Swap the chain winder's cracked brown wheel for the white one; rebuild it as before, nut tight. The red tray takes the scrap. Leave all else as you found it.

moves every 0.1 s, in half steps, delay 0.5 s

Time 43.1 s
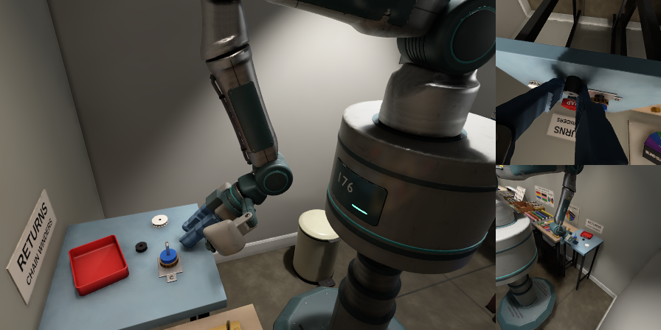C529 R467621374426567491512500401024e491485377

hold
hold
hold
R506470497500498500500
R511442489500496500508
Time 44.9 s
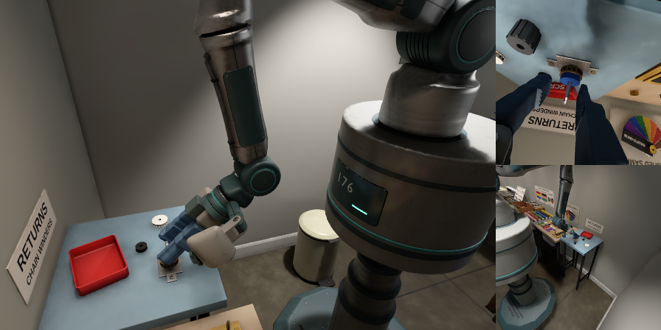C529 R459615356429567477526495403045e495477367

hold
hold
hold
hold
R502496500500500500493
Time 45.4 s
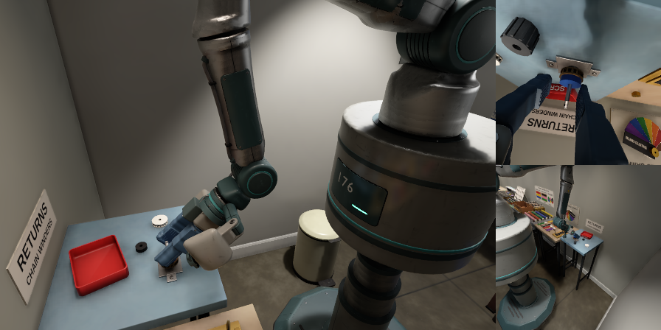C529 R459615356429567477526495403043e495477367

R502496500500500500504
hold
hold
hold
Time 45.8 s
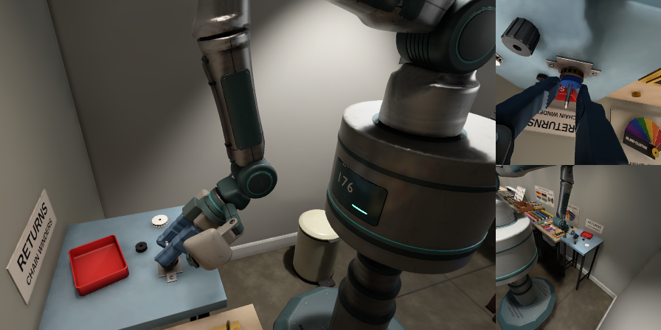C529 R459615356429567477526495403032e495477367

hold
R502474500
R502450500
R504432501
R503432505500502500500
R505440525500506500500
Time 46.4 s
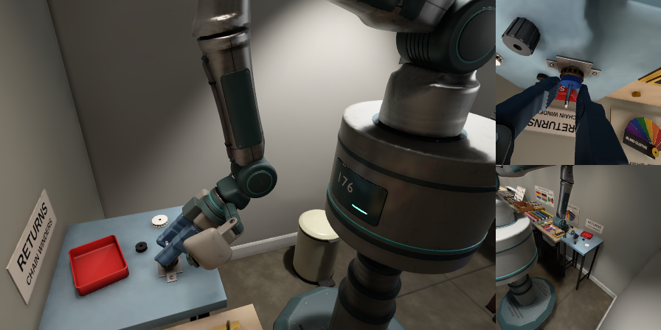C529 R459615356429567477526494403032e495477367

R505458551500512500500
R507488579500516500500
R507518597500520502500
R510540603500522502500
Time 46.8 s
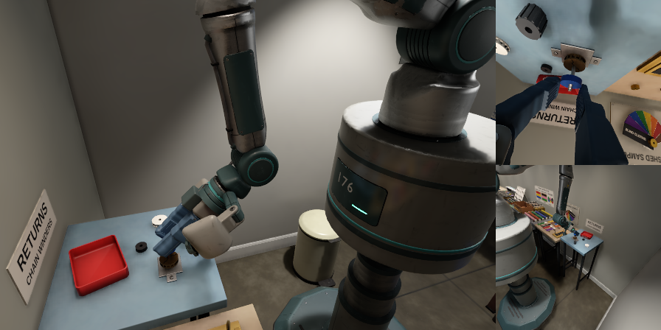C529 R459605356429567477525494403032e500465369

R510552596502522500500
R508560578502520500500
R507564560502516500500
R505560532
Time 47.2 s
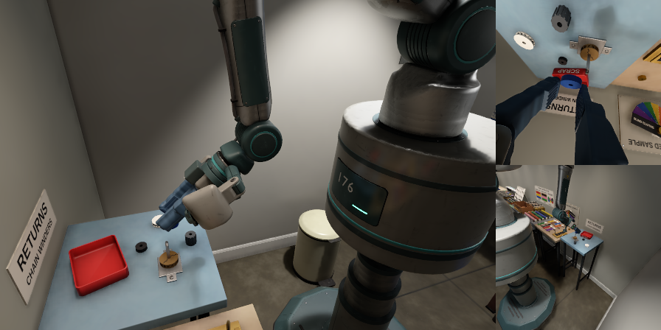C529 R460599368428567484517494402031e499462379

R503548510
R502532500
R502520500
R502508500
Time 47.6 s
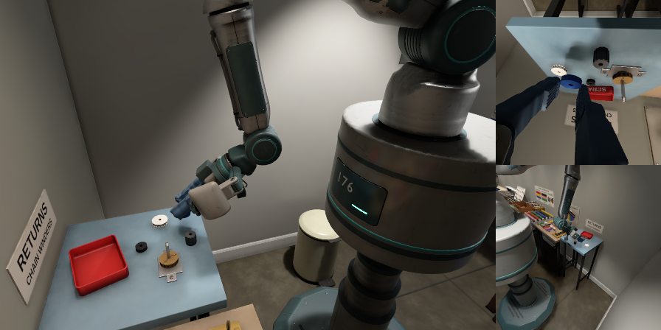C529 R462611387426567494502494400031e493476390

hold
hold
R502502500500500500512
hold
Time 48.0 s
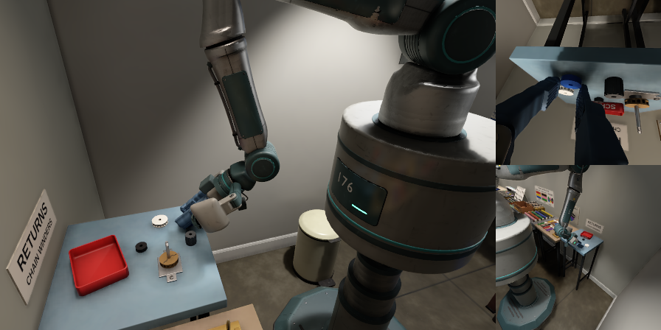C529 R462620389426567496500495400031e491484391

hold
hold
hold
hold
hold
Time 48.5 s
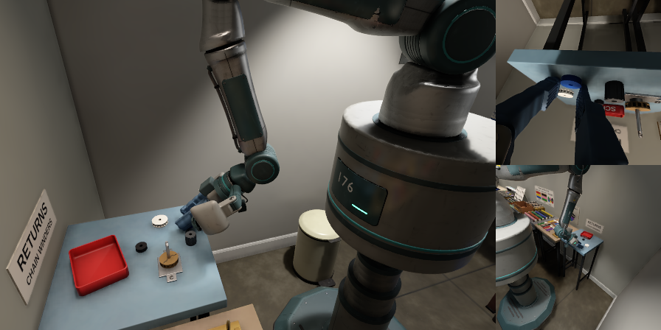C529 R462621389426567496500495400032e490485392

hold
R511476489500498500505
R519452476500494500500
R522438445500488502500
R522444417500482504500
R523462396498476504500
R520478393498474504500
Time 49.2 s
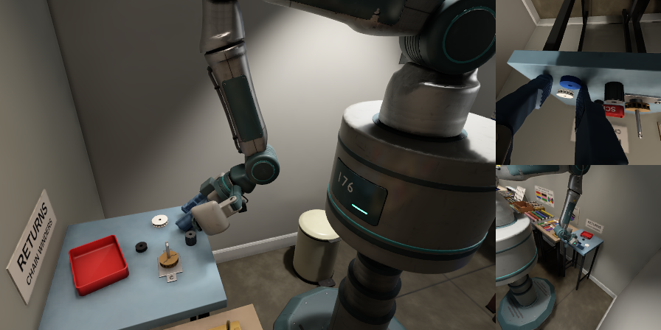C529 R462621389426567496500495400043e490485392

R507502402498476504500
R490520415500482502500
R473532443500490502500
R461534471
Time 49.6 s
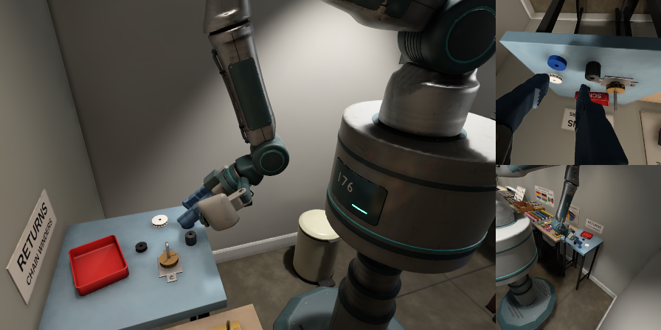C529 R466610376426566489510495401048e494474379

R465528491
R478518499
R492508501
R500502502
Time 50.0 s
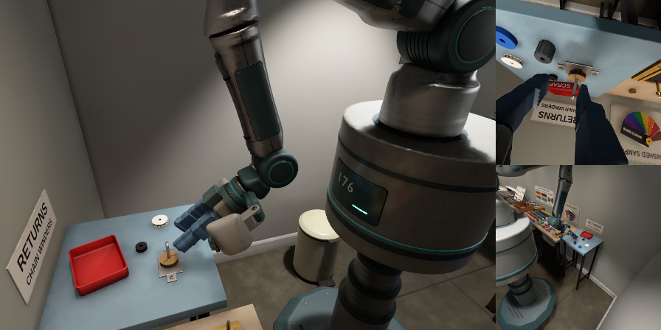C529 R466612357427565478525495403048e495478366

hold
R502496500500500500481
hold
hold
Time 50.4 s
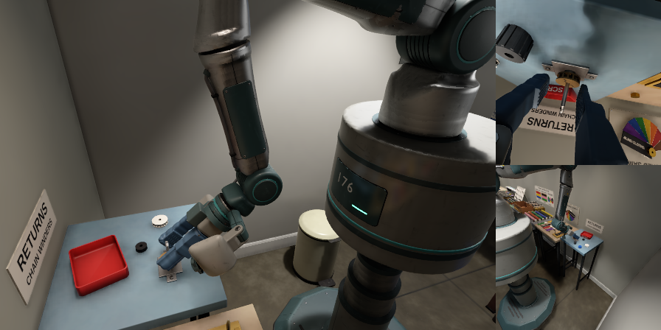C529 R460618355427564477526495403048e494482366

hold
hold
R502498498500500500492
hold
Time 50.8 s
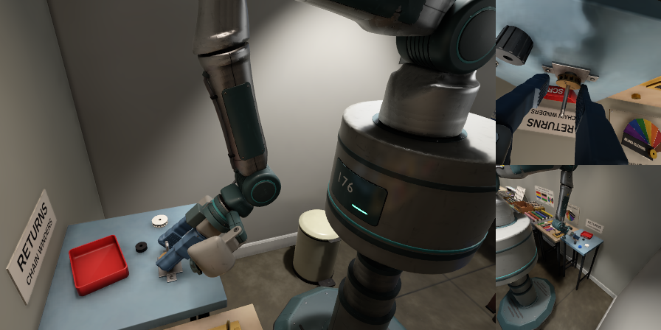C529 R459618355427564477526495403047e494482366

hold
R502474500
R502450500
R502434500
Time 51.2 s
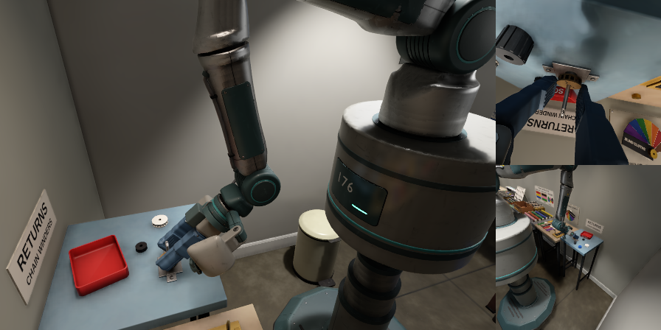C529 R459618355427564477526495403037e494482366

R502432500
R498430500500498500500
R486434496500494500500
R453460492500484500500
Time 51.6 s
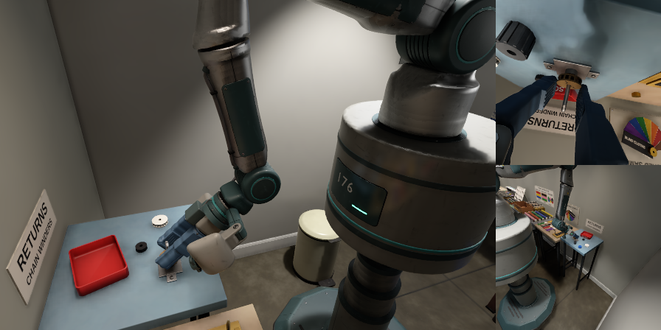C529 R459613355427564477526495403037e495477367

R423492488500474500500
R409516487500468500500
R415528487500466500500
R420534488500464500500
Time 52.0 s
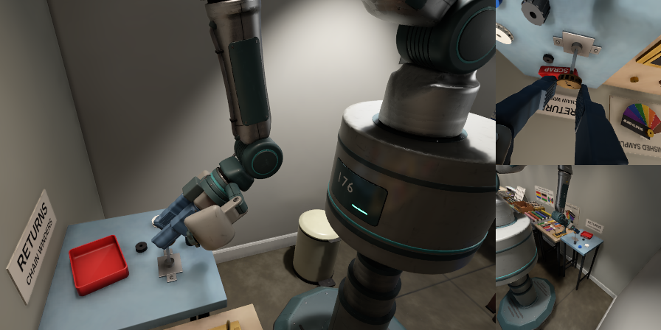C529 R459601355427564476527495404037e499466368

R423538488500466500500
R432534491500470500500
R445528493500474500500
R461520495500482500500
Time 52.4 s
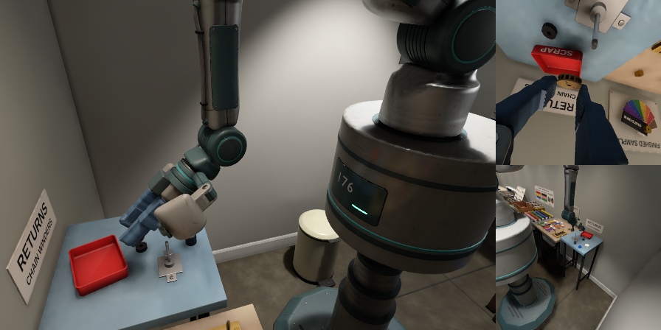C529 R441601352434564461547495412037e498465378

R476512496499488502500
R490504498
R498500499502498501500
hold
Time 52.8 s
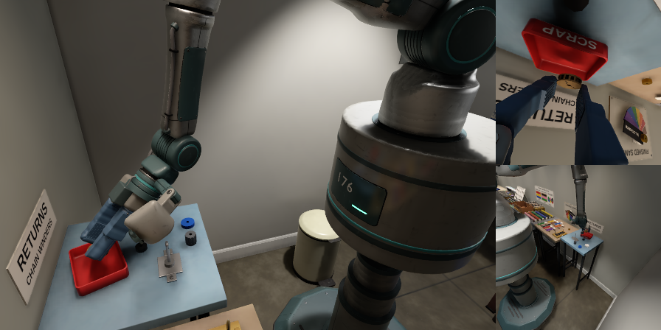C529 R426609350445564447565494425037e493476385

hold
hold
hold
hold
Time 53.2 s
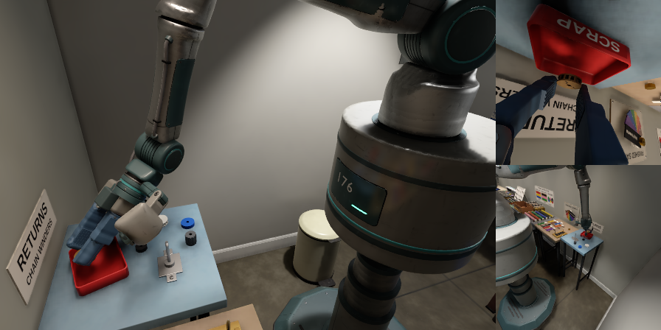C529 R423611349448564444570495428037e492480386

R503516500
R501534498
R502540497
R504530498
R504522501
R502514501
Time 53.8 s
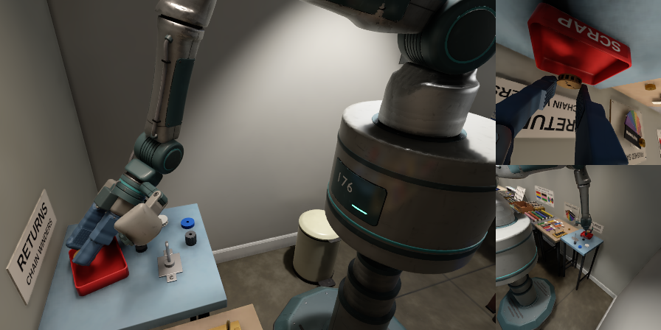C529 R422612349448564444570495429037e491481386

R501506498
hold
hold
R503502500500500500510
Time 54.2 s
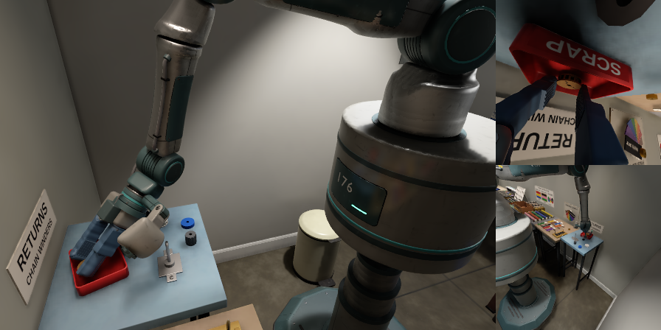C529 R423620349448564444570495429037e490488386

R503502500500500500504
hold
hold
hold
hold
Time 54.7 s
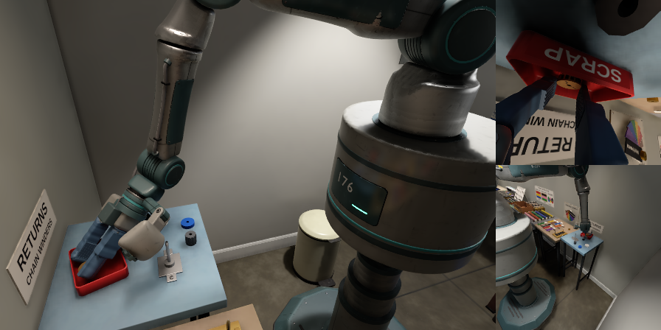C529 R422620349447564444570495429037e490489386

hold
hold
R502482497
R504464498500500500508
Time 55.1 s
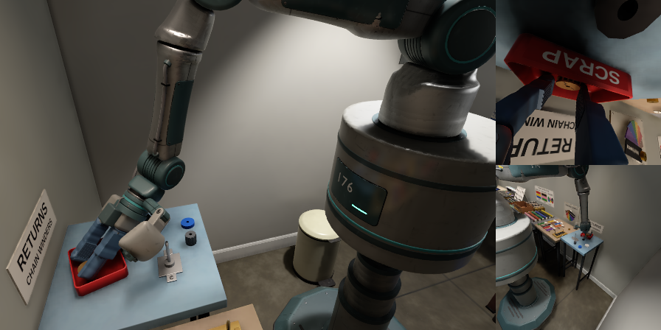C529 R423621349447564444570495429041e490489386

R506446502500502500500
R513442513500508500500
R523458533500518500500
R535480550500528500500
R539494560500534500500
R538496562500534500500
R540498563500536500500
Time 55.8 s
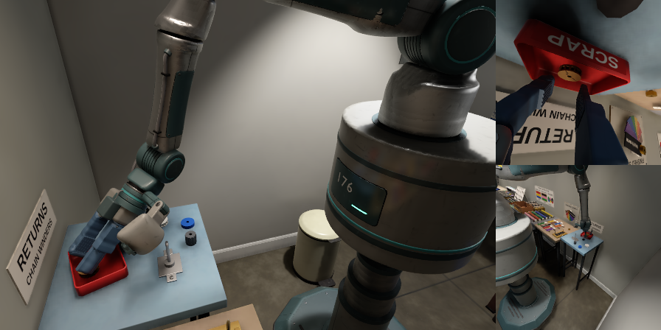C529 R423613350447564445569495428045e492480386

R541496563500536500500
R539496564501536498500
R539496564501536498500
R537498560500536500500
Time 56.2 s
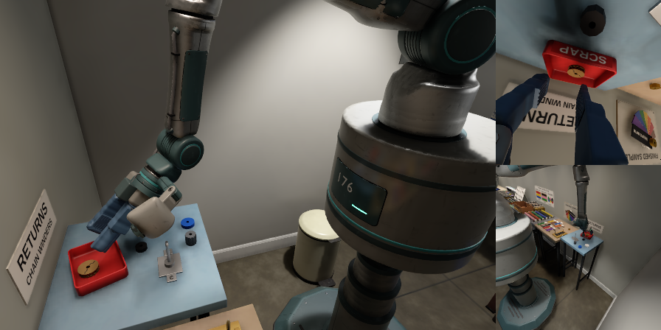C529 R429609359438564455555495417049e493475388

R533496555500532500500
R527496546502526500500
R522496536502522500500
R517498525500516500500
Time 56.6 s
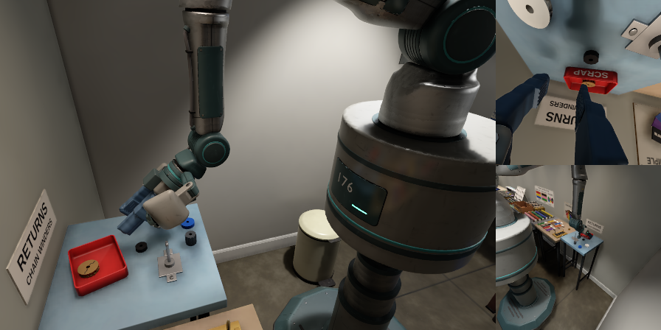C529 R437609373429565472532494405049e494472390

R513498517500512500500
hold
hold
hold
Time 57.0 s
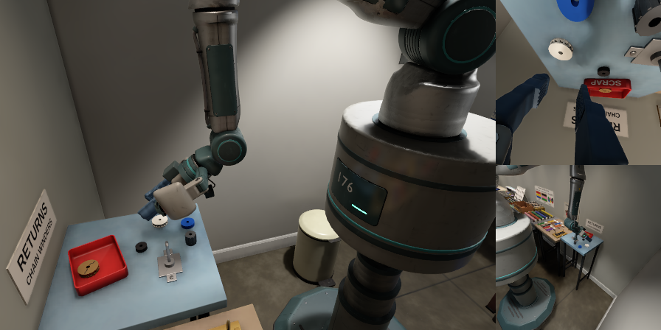C529 R444609385425565491508495400049e495471391

hold
R502496500
hold
hold
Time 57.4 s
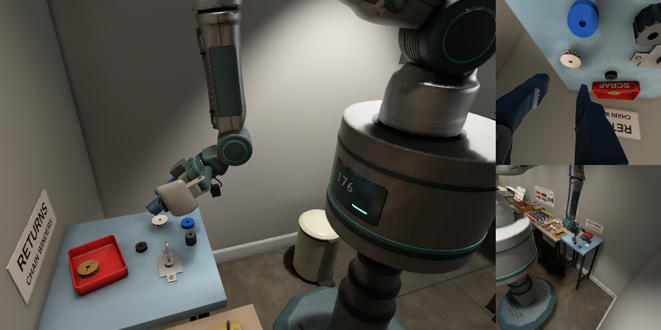C529 R446609389424565496501494400049e495471391

hold
R496518500
R490540503
R491552505500502500500
R493546505
R496534502
R500520502
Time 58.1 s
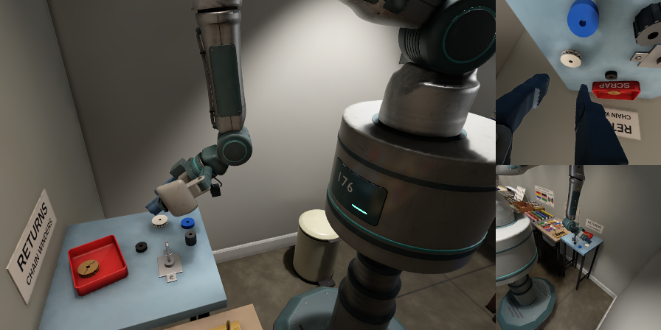C529 R446609389424565496501495400049e495471391

R502508502
hold
hold
R502498500500500500482
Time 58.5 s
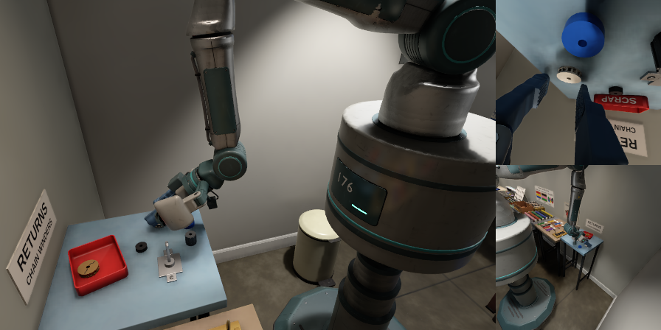C529 R444619390424565496500495400049e492481391

hold
hold
hold
hold
hold
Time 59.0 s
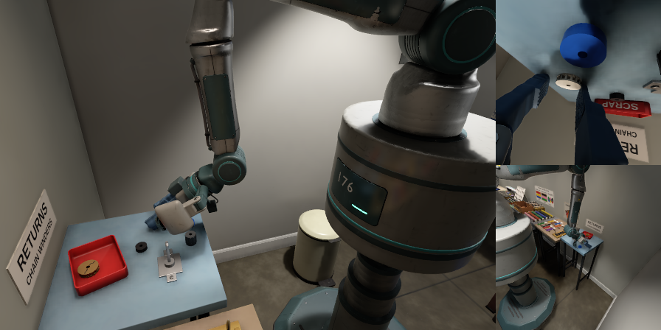C529 R444621390424565497500495400048e491484392

R502498500500500500493
R502498500500500500504
hold
hold
hold
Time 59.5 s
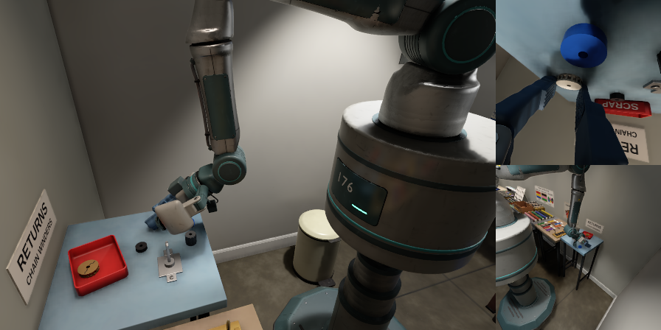C529 R444621390424565497500495400036e491484392

hold
hold
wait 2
R504474498
R505448493
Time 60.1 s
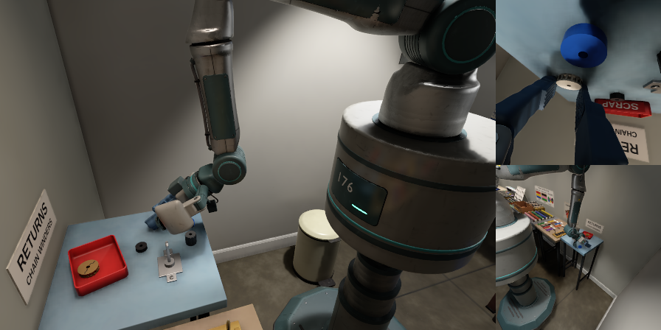C529 R444621390424565496500495400036e491484392

R515428472500494502500
R526430448500490502500
R536442425500486500500
R540456414500482500500
R542462409500480500500
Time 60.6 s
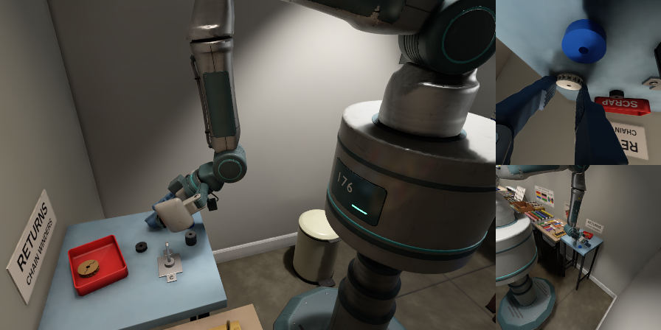C529 R444618390424565496500495400036e491482392

R542466413500480500500
R539480422500482500500
R533496434498484500500
R522506452498488502500
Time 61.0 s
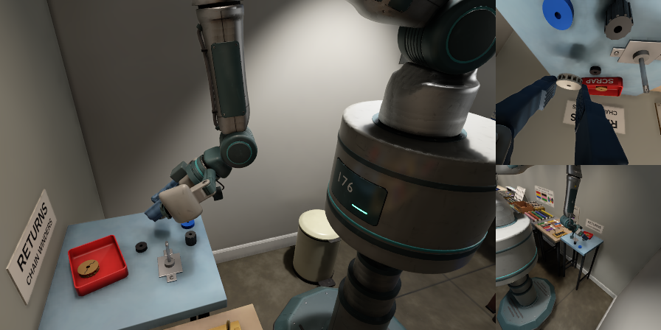C529 R449606378425565491508495400036e496469385

R515508471500492500500
R510504487500496500500
hold
hold
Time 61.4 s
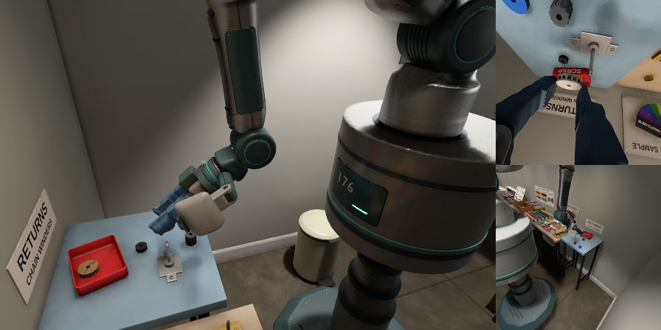C529 R458601359427565480522495403036e500463370

hold
R500504500
R500510500
R500512500
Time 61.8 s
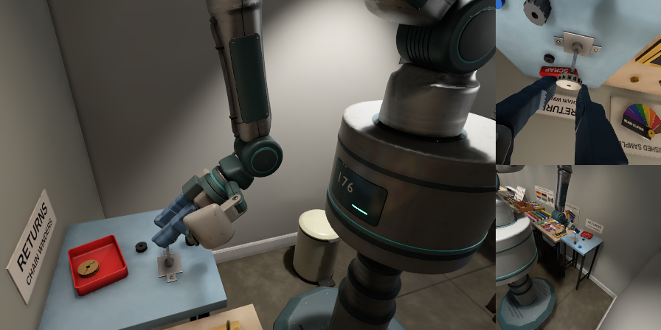C529 R459602355428565477525495403036e500465368

R502510500
R502506500
hold
hold
R500504500
